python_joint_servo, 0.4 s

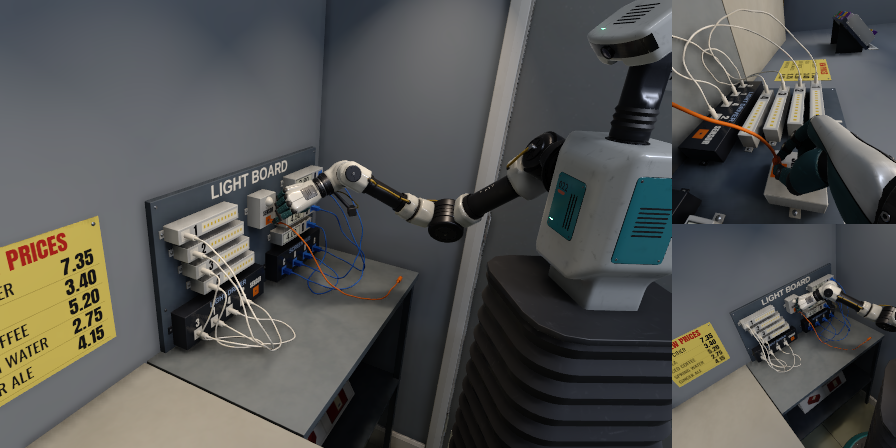R joints 25 36 93 56 -57 -75, 619 -406 245, 70 -28 -66, 48 87 13, 0, tips 15 38 123, 18 57 125, 7 45 62, -10 43 56, -22 42 51. Torso joints 457. Base. Camera 552 733 701, -8 -92 -38, -100 6 6
arm.servo_j([0.443, 0.634, 1.615, 0.979, -0.988, -1.306])
arm.gripper.move(0.000)
arm.move_thumb(0.015, 0.038, 0.123)
arm.move_index(0.018, 0.057, 0.125)
arm.move_middle(0.007, 0.045, 0.062)
arm.move_ring(-0.010, 0.043, 0.056)
arm.move_little(-0.022, 0.042, 0.051)
torso.move(0.457)
base.move(0.000, 0.000, 0.000)

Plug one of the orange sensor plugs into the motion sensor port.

arm.servo_j([0.457, 0.628, 1.595, 0.980, -0.988, -1.322])
arm.move_thumb(0.017, 0.061, 0.113)
arm.move_index(0.020, 0.035, 0.114)
arm.move_middle(0.006, 0.045, 0.062)
arm.move_ring(-0.011, 0.044, 0.056)
arm.move_little(-0.021, 0.042, 0.051)
